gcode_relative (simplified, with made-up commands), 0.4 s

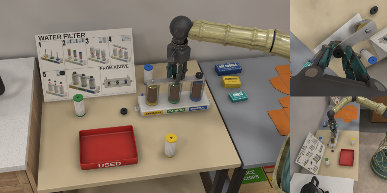R 717 -532 186, 0 0 -100, 100 -9 0, 33. Camera 135 426 1132, 44 -57 -70, -78 -63 2

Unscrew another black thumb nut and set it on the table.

G91 G1 X-1.9 Y-4.1 Z-0.7 A0.3 B0.0 C-0.1 S32.9
